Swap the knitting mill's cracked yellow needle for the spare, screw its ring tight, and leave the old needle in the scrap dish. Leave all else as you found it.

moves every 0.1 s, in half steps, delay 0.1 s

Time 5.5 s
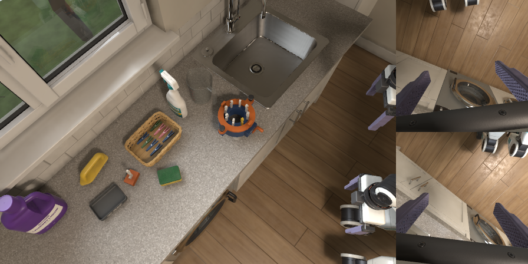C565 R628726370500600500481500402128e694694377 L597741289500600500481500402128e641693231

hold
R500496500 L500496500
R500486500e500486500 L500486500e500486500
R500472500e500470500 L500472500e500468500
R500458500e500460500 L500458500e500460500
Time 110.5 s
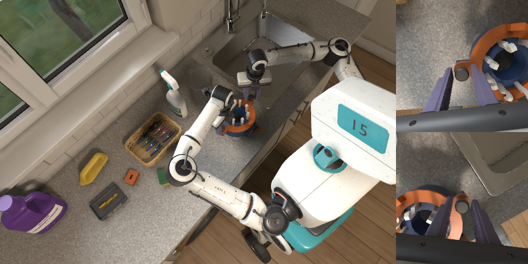C565 R532773416500600500599500517035e605715427 L499773380500600500555500584036e465699313

R500500500500392502500 L500500500500392500500
R500500500500392502500 L500500500500392500500e510476499
R500500500500408500500 L500500500500408500500
R500500500500452500500 L500500500500452500500
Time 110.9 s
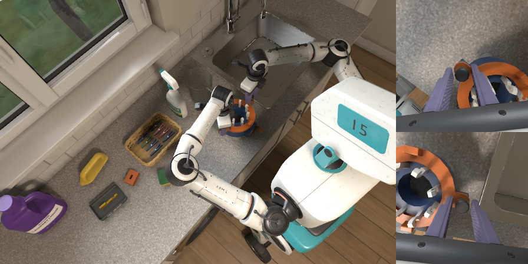C565 R532773416500600500554500584035e605716427 L499773380500600500475500597036e467695312

R500500500500488500500 L500500500500486500500
hold
R500500500500500500500
hold
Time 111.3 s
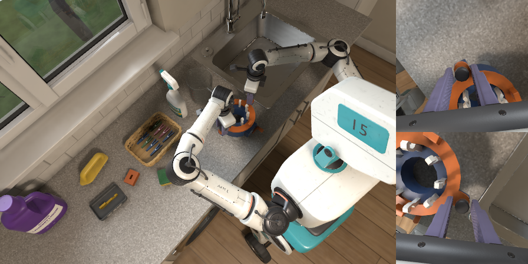C565 R532773416500600500535500594035e605717427 L499773380500600500454500589036e467693312

R500500500500500500465 L500500500500502500465
hold
R500500500
hold
hold
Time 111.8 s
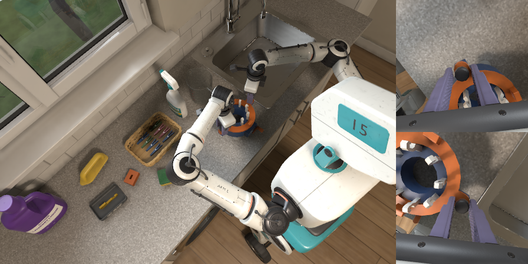C565 R532773416500600500535500594026e605717427 L499773380500600500455500589027e467693312

hold
R500500500500518500500 L500500500500516500500
R500500500500560500500 L500500500500560500500
R500500500500594500500e498488498 L500500500500594500500
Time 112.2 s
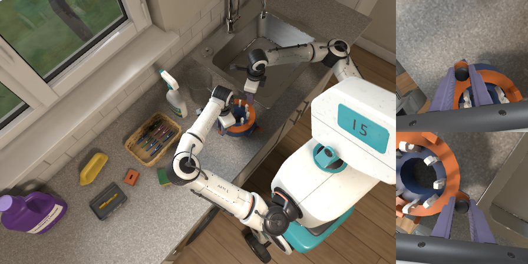C565 R532773416500600500540500592025e605717427 L499773380500600500459500591026e467694313

R500500500500606500500 L500500500500606500500
R500500500500610500500 L500500500500608500500
R500500500500610500500 L500500500500608500500e494512501
R500500500500608500500 L500500500500608500500
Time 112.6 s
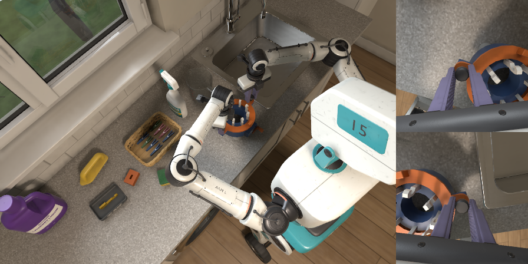C565 R532773416500600500593500538025e606715427 L499773380500600500535500594026e465699313

R500500500500608500500 L500500500500608500500
R500500500500608500500e498488498 L500500500500608500500
R500500500500608500500 L500500500500608500500
R500500500500608500500 L500500500500610500500
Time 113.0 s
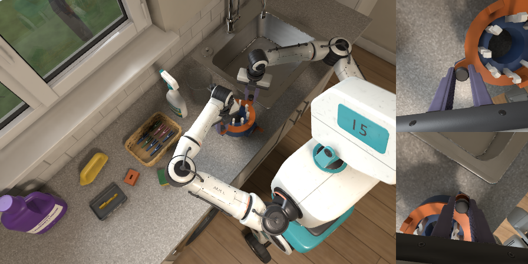C565 R532773416500600500590500457025e606714427 L499773380500600500593500537026e464702313

R500500500500608500500 L500500500500610500500e498510502
R500500500500610500500e500488498 L500500500500608500500
R500500500500610500500 L500500500500608500500
R500500500500608500500 L500500500500608500500
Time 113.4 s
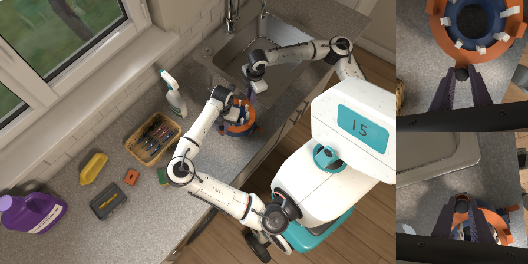C565 R532773416500600500528500404025e606712427 L498773380500600500590500456026e463705313

R500500500500608500500e500490498 L500500500500608500500
R500500500500608500500 L502500500500608500500
R500500500500608500500 L502500500500608500500e498506500
R500500500500608500500 L502500500500608500500
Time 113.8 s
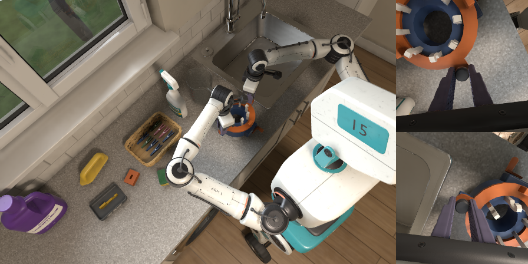C565 R532773416500600500448500415025e606710426 L498773380500600500528500404026e463708314

R500500500500610500500e502488498 L502500500500610500500
R500500500500610500500 L502500500500610500500
R500500500500608500500e500486496 L502500500500608500500
R500500500500608500500 L502500500500608500500
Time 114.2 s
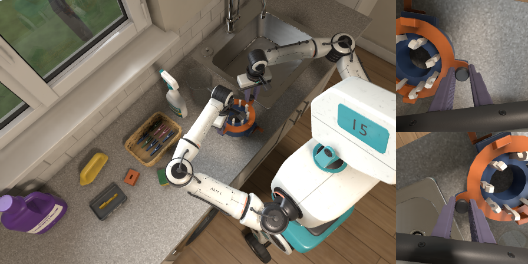C565 R532773416500600500402500482025e606708426 L498773380500600500447500415026e462710315

R500500500500608500500 L502500498500608500500
R500500500500608500500e500484496 L500500498500608500500e498506500
R500500500500608500500 L500500498500608500500
R500500500500592500500 L500500498500592500500
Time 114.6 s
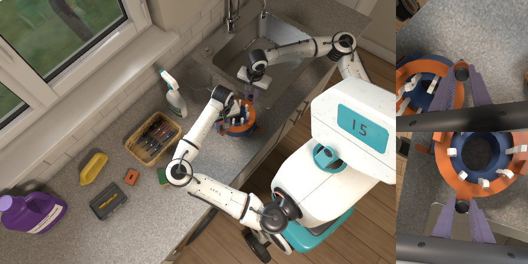C565 R532773416500600500420500560025e606705425 L498773380500600500402500481026e462713315

R500500500500550500500 L500500498500550500500
hold
hold
R500500500500500500510 L500500498500498500510
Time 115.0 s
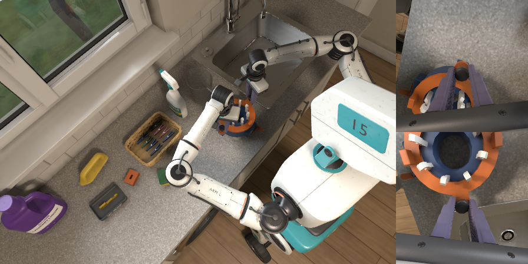C565 R532773416500600500453500588025e606704425 L499773380500600500403500524026e462714315

hold
hold
hold
hold
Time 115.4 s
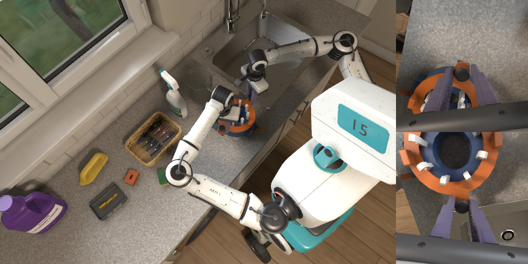C565 R532773416500600500453500588035e606704425 L499773380500600500403500524036e462714315

hold
R500500500500496500500 L500500500500498500500
R500500500500462500500 L500500500500462500500
R500500500500418500500e500506502 L500500500500418500500
R500500500500398500500 L500500502500398498500
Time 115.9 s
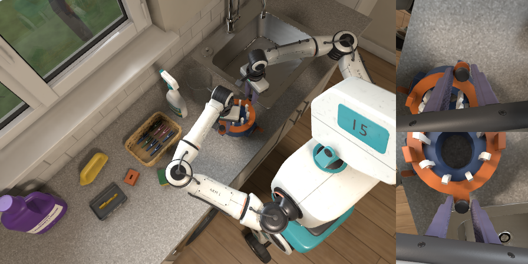C565 R532773416500600500442500581035e606704425 L499773380500600500401500512036e462714315

R500500500500392500500 L500500500500392498500e502486498
R500500500500392500500 L500500500500390500500
R500500500500392500500e500508502 L500500500500392500500
R498500500500392500500 L500500500500392500500
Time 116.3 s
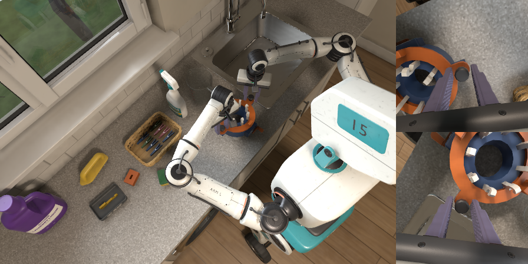C565 R532773416500600500401500514035e606707426 L499773380500600500423500436036e462711314

R500502500500392500500 L500500500500392500500
R500500500500390500500 L500500500500392500500
R500500500500390500500e500506500 L500500500500392500500e502484498
R500500500500392500500 L500500500500392500500
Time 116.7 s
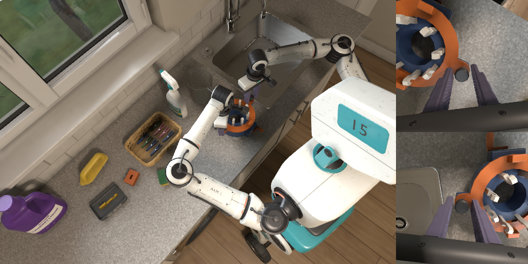C565 R532773416500600500423500436035e606710427 L499773380500600500496500400036e462709314

R500500500502392500500 L500500500500392500500
R500500500502392500500e502508502 L500500500502392500500
R500500500500392500500 L500500500502392500500
R500500500500392500500 L500498500500392500500
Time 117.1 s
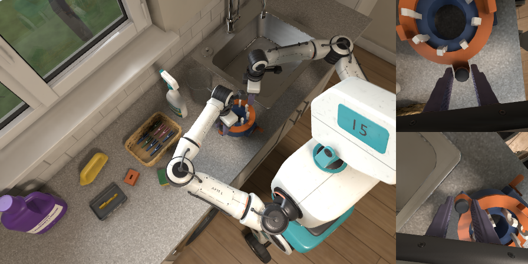C565 R532773416500600500496500400035e606711427 L499773380500600500571500430036e463706314

R500500500500392500500e498504500 L500500500500392498500e504484496
R500500500500392500500 L500500500500392500500
R500500500500392500500 L500500500500392500500
R500500500500392500500e496502500 L500500500502392500500
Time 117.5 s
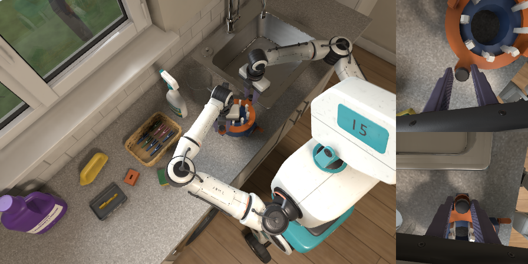C565 R532773416500600500571500430035e606713427 L498773380500600500600500506036e464703313

R500500500502392500500 L498500500500392500500
R500500500502390502500 L500498500500392500500
R500502500500390500500 L502500500500392500500e508478499
R500500500500392500500 L502500500500392500500
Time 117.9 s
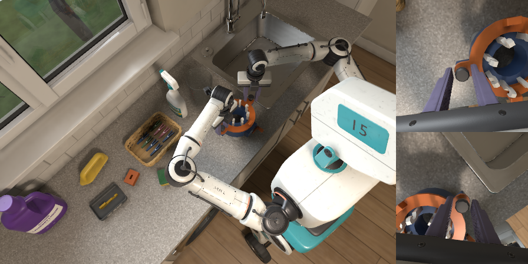C565 R532773416500600500600500506035e606715427 L498773380500600500563500578036e465700313

R500500500500392500500e498500500 L498500500500392500500
R500500500500392500500 L498500500500392500500
R498500500500396500500 L500500500500394500500
R500500500500430500500 L502500500500430500500
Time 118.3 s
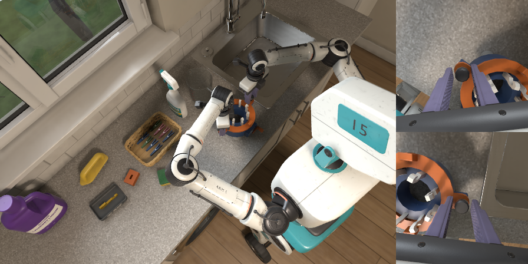C565 R532773416500600500562500578035e605716427 L498773380500600500485500599036e466696313

R500500500500472500500 L500500500500474500500
L500500500
hold
R500500500500502500465 L500500500500500500465
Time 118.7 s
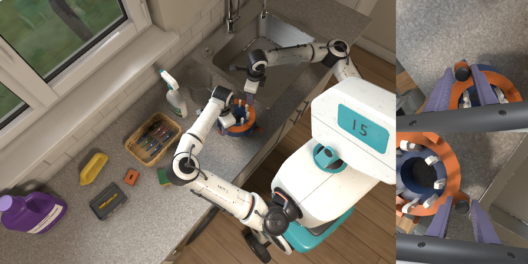C565 R532773416500600500534500594035e605717427 L499773380500600500454500589036e467694313

hold
R500500500500500500500
hold
hold
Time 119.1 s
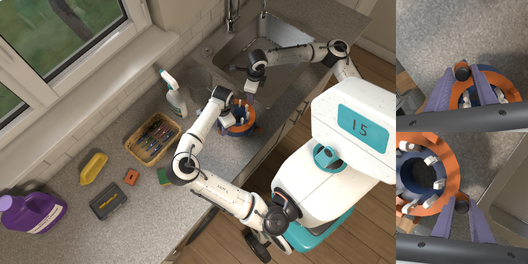C565 R532773416500600500535500594025e605717427 L499773380500600500454500589032e467694313

hold
R500500500500502500500 L500500500500504500500
R500500500500538500500 L500500500500538500500
R500500500500582500500e504494500 L500500500500580500500
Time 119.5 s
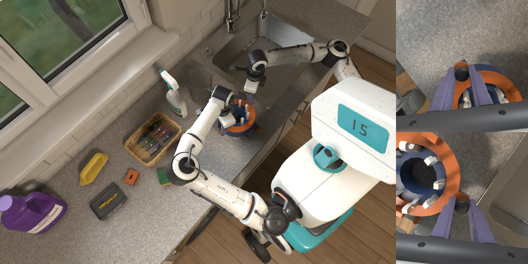C565 R532773416500600500539500592025e605717427 L499773380500600500459500591025e467694313

R500500498500602500500 L500500500500602500500
R500500498500608500500 L500500500500608500500
R500500498500608500500e500488498 L500500500500608500500
R500500498500608500500 L500500500500608500500e498510502
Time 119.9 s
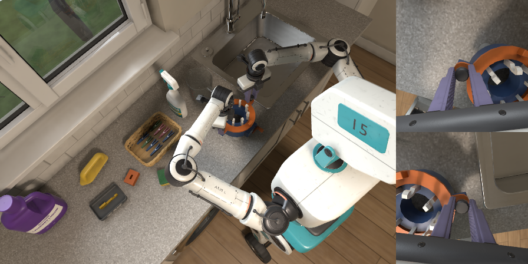C565 R532773416500600500593500538025e605716427 L499773380500600500535500594025e465698313

R500500498500608500500 L500500500500608500500
R500500498500608500500 L500500500500610500500
R498500498500610500500 L500500500500610500500
R498500498500608500500e498490498 L500500500500608502500
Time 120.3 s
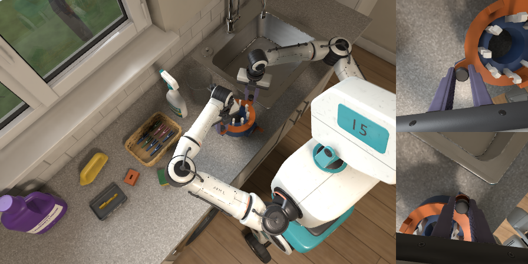C565 R532773416500600500590500457025e606714427 L499773380500600500593500537025e464702313

R498500498500608500500 L500500500500608502500
R498500498500608500500 L500500500500608500500
R498500500500608500500 L500500500500608500500e498508502
R498500500500608500500 L500500500500608500500
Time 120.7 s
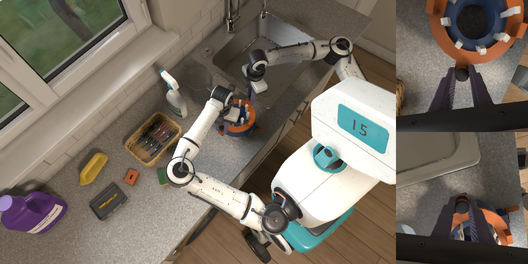C565 R532773416500600500529500404025e606713427 L499773380500600500590500456025e463706313

R498500500500610500500e500488498 L500500500500608500500
R498500500500610500500 L500500500500608500500
R498500500500608500500 L500500500500608500500
R498500500500608500500e500490498 L500500500500608500500
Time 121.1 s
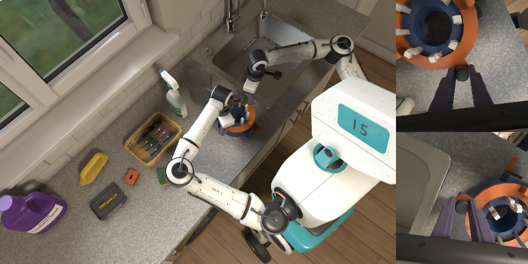C565 R532773416500600500448500415025e606711427 L499773380500600500528500404025e463708314

R498500500500608500500 L500500500500610500500
R498500500500608500500e500484496 L500500500500610500500
R498500500500608500500 L500500500500608500500e498504498
R498500500500610500500 L500500500500608500500
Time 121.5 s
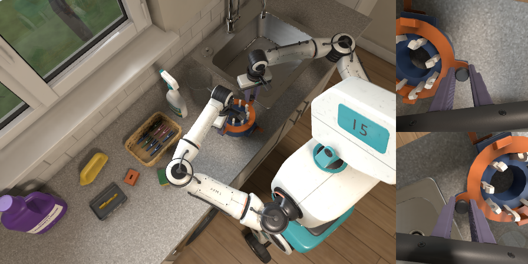C565 R532773416500600500402500481025e606708426 L499773380500600500447500415025e462711314

R500500500500610500500 L500500500500608500500
R500500500500608500500 L500500500500608500500
R500500500500608500500e500484496 L500500500500608500500
R500500500500606500500 L500500500500606500500
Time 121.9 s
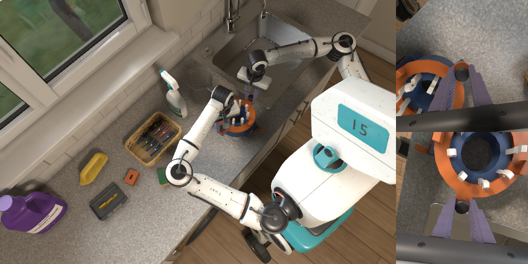C565 R532773416500600500420500560025e606706426 L499773380500600500402500481025e462713315

R500500500500572500500 L500500500500572500500
hold
R500500500500504500500 L500500500500504500500
hold
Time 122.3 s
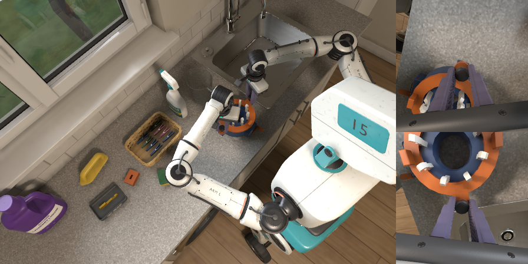C565 R532773416500600500452500588025e606704425 L499773380500600500403500524025e462714315

R500500500500500500510 L500500500500500500510
hold
hold
hold
R500500500500496500500 L500500500500496500500
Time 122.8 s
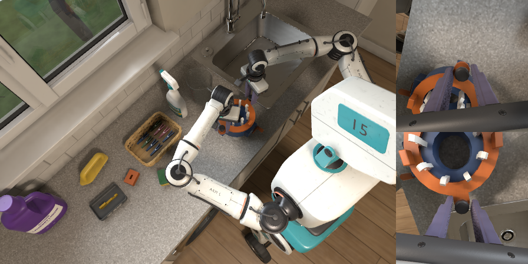C565 R532773416500600500452500588035e606704425 L499773380500600500403500524035e462714315

R500500500500462500500 L500500500500462500500
R500500500500420500500e500506502 L500500500500420500500e500488496
R500500500500398500500 L500500500500398500500
R500500500500392500500 L500500498500392500500
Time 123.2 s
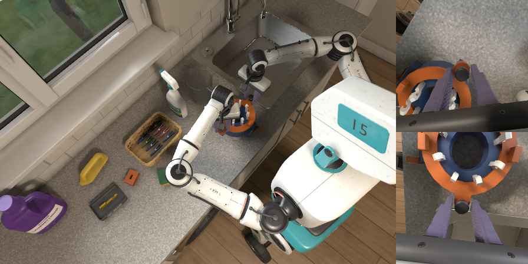C565 R532773416500600500421500562035e606705425 L498773380500600500401500483035e462713315

R500500500500392500500 L500500500500392500500
R500500500500392500500e500508502 L500500500500392500500e500488496
R500500500500390500500 L500500500502392500500
R500500500500390500500 L500500500500392500500
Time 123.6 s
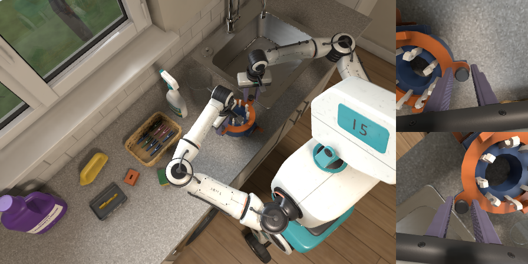C565 R532773416500600500401500483035e606708426 L499773380500600500446500416035e462711315

R500500500500392500500e500510502 L500500500500392498500
R500500502500392500500 L500500500500392498500
R500500500502392500500 L500500500500392500500e502484496
R500500500502392500500 L500500500500392500500
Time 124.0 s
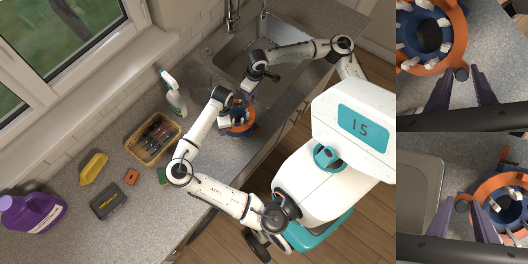C565 R532773416500600500447499415035e606710427 L498773380500600500526500404035e462709314

R500500500500392500500e498504500 L502500500500392500500
R500500500500392500500 L500500500500390500500
R500500500502392500500 L500498500500392500500
R500500500502392500500e498506500 L500500500500392500500e502482496
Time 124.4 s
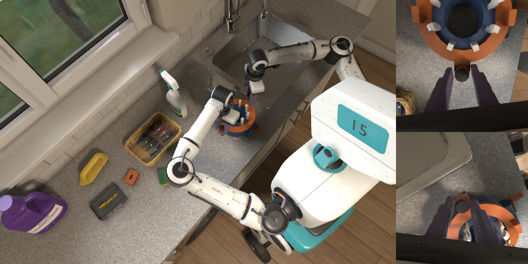C565 R532773416500600500527500404035e606712427 L499773380500600500589500455035e463706314

R500500500500392500500 L500500500500392500500
R500500500500392500500 L500500500500392500500
R500502500500392500500e496502500 L500500500500392500500
R500500500500390500500 L500500500500392500500
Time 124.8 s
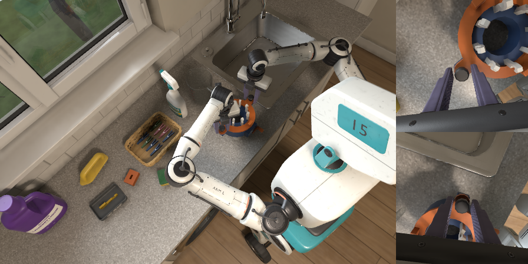C565 R532773416500600500589500455035e606714427 L499773380501600500593500536035e464703313

R500498500502390500500 L500500500500392500500
R500500500502392500500 L500500500500392500500e508478499
R500500500500392500500 L500500500500392502500
R500500500500392500500e498502500 L500498500500392502500
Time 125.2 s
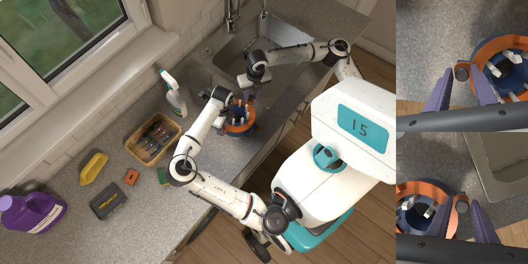C565 R532773416500600500593500537035e605715427 L498773380500600500536500593035e465699313

R500500500500392500500 L500500500500392500500
R500500500500394500500 L500500500500394498500
R500502500500428500500 L500500500500428500500
L500500500500474500500
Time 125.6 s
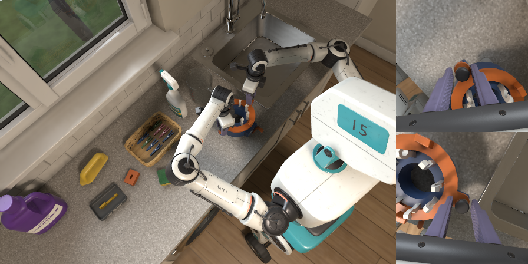C565 R532773416500600500540500592035e605717427 L499773380500600500459500591035e466695313

R500500500500496500500 L500500500500496500500
hold
R500500500500500500465 L500500500500502500465
hold
L500500500500500500500
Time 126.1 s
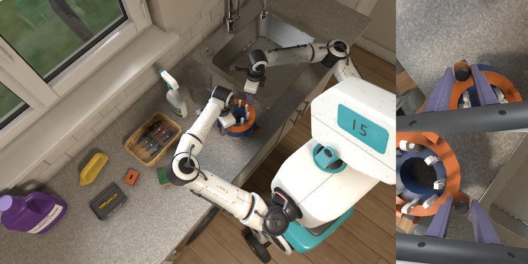C565 R532773416500600500534500594035e605717427 L499773380500600500455500589035e467695313

hold
hold
hold
R500500500500504500500 L500500500500504500500
R500500500500538500500e504494500 L500500500500538500500
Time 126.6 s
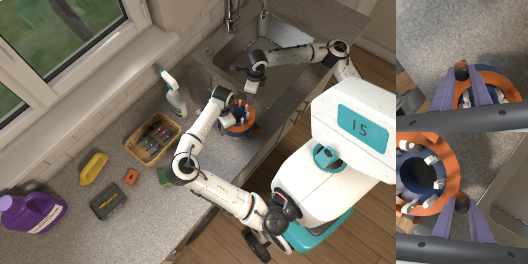C565 R532773416500600500534500594025e605717427 L499773380500600500455500589026e467695313

R500500500500582500500 L500500500500580500500
R500500500500604500500 L500500500500602500500
R500500498500608500500e504494500 L500500500500608500500
R500500498500608500500 L500500500500608500500
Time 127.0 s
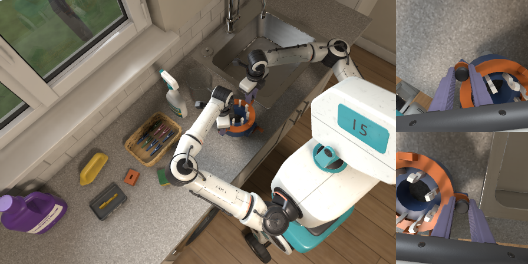C565 R532773416500600500577500564025e605717427 L499773380500600500504500600026e465698313

R500500498500608500500e500488498 L500500500500608500500
R500500498500608502500 L500500500500608500500e498512502
R498500498500608502500 L500500500500608500500
R498500498500608500500 L500500500500608500500
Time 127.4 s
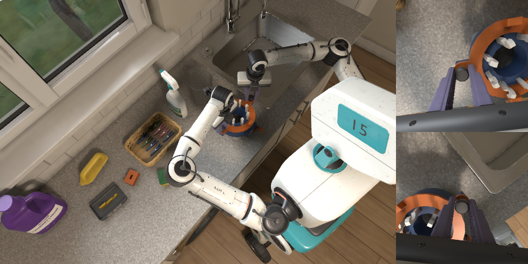C565 R532773416500600500599500486025e606714427 L499773380500600500577500564026e464701313

R498500498500608502500 L500500500500608500500
R498500500500608502500e504492500 L500500500500608500500
R498500500500608500500 L500500500500610500500
R498500500500608500500 L500500500500610500500
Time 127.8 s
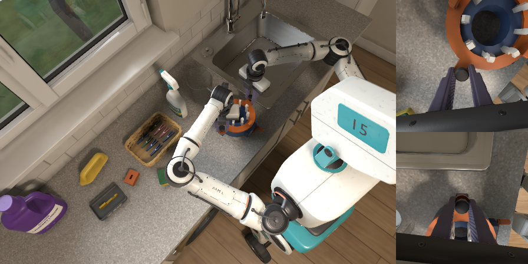C565 R532773416500600500557500418025e606713427 L499773380500600500599500486026e463705313

R498500500500610500500e504490498 L500500500500608500500
R498500500500610500500 L500500500500608500500e498506498
R498500500500608500500 L500500500500608500500
R498500500500608500500 L500500500500608500500
